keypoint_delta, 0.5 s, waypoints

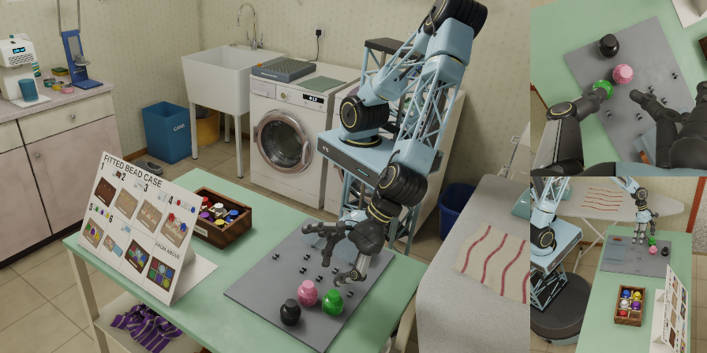R 182 730 786, -47 88 -4, -38 -16 91, 38, tips 0 -32 176, 30 124 157, 0 30 179, -30 123 159. Camera 1670, 1 51 86, 100 -1 0

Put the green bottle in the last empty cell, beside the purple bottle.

R520510482499500499499501499t500500500m500500500r500502498
